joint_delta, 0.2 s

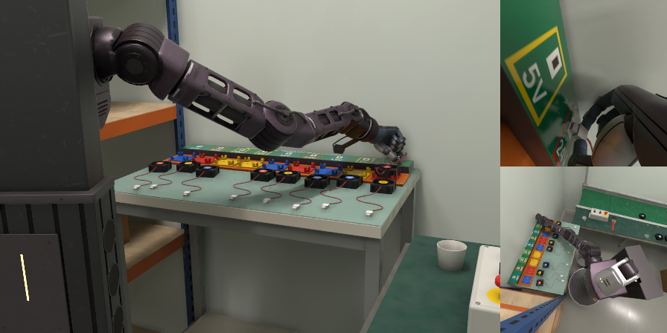R joints 24 51 12 48 -2 -41 -7, 415 -737 31, -24 -67 -70, 89 -44 12, 2, tips 14 28 90, 17 49 91, 5 38 53, -9 36 47, -18 35 43. Torso joints 625. Base. Camera -962 -442 379, 97 7 -25, 6 -100 -3

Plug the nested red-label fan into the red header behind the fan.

R493498502517498487503498t501506498i500493496m500500500r500499501l500500500 B500500500
